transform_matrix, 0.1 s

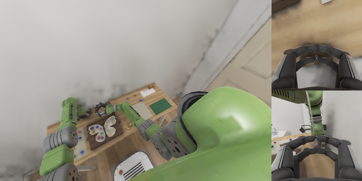R 589 71 112, 40 92 0, 92 -40 0, 3, tips 18 -12 131, 18 7 131, -18 6 130, -18 -6 130. L 654 184 2, 10 -3 -99, 32 95 0, 0, tips 18 7 131, 18 -6 131, -18 -13 131, -18 13 131. Base. Camera 102 -38 802, 56 -32 -76, -50 -87 0
right matrix: 0.000 0.917 0.400 0.589 -0.001 -0.400 0.917 0.071 1.000 0.000 0.001 0.112; gripper: 0.003; thumb: 0.018 -0.012 0.131; index: 0.018 0.007 0.131; middle: -0.018 0.006 0.130; ring: -0.018 -0.006 0.130
left matrix: -0.941 0.324 0.097 0.654 0.323 0.946 -0.032 0.184 -0.102 0.001 -0.995 0.002; gripper: 0.000; thumb: 0.018 0.007 0.131; index: 0.018 -0.006 0.131; middle: -0.018 -0.013 0.131; ring: -0.018 0.013 0.131
base: 0.000 0.000 0.000

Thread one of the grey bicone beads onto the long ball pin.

right matrix: -0.001 0.917 0.400 0.589 -0.001 -0.400 0.917 0.071 1.000 0.000 0.001 0.112; gripper: 0.000; thumb: 0.018 -0.003 0.126; index: 0.018 -0.007 0.122; middle: -0.018 -0.005 0.123; ring: -0.018 0.006 0.123
left thumb: 0.018 0.006 0.129; index: 0.018 -0.003 0.128; middle: -0.018 -0.009 0.129; ring: -0.018 0.010 0.129
